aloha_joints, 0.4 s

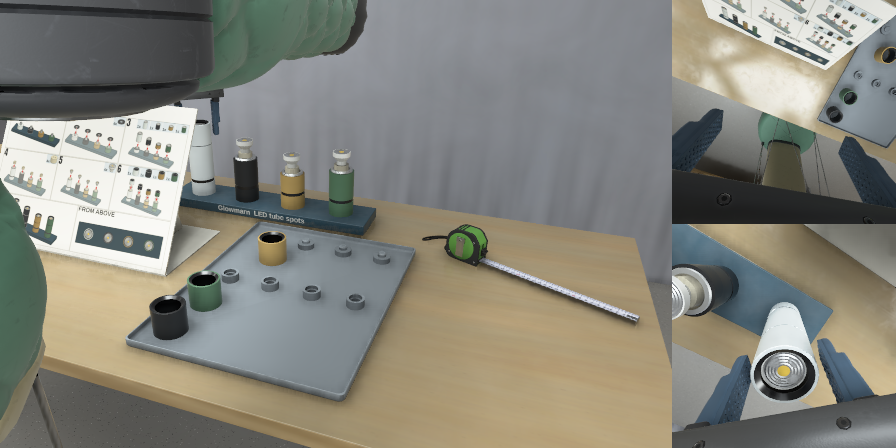R joints 84 6 -95 53 88 -82 -165, 982 87 168, 0 0 -100, -54 84 0, 62. L joints 108 50 -89 122 -73 97 -107, 618 174 482, 0 0 -100, 0 -100 0, 110. Torso joints 814. Camera -150 -400 511, 89 14 -43, 16 -99 1
[1.883, 0.876, -1.546, 2.136, -1.269, 1.685, -1.861, 1.00, 1.468, 0.097, -1.652, 0.925, 1.536, -1.427, -2.882, 0.56, 0.814]

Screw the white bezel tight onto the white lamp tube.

[1.883, 0.875, -1.546, 2.136, -1.269, 1.685, -1.860, 1.00, 1.468, 0.096, -1.651, 0.924, 1.536, -1.429, -2.866, 0.38, 0.814]
